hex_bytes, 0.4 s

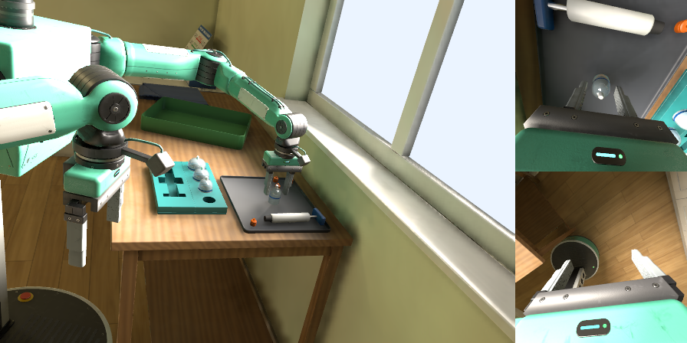R -168 392 555, 0 100 0, -11 0 -99, 110. L 164 587 1189, 0 100 0, -94 0 -34, 51. Base. Camera 633, 7 41 91, 98 -18 0

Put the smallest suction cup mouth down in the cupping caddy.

8008008008008008000007FA8048727FF7F780688D800800800
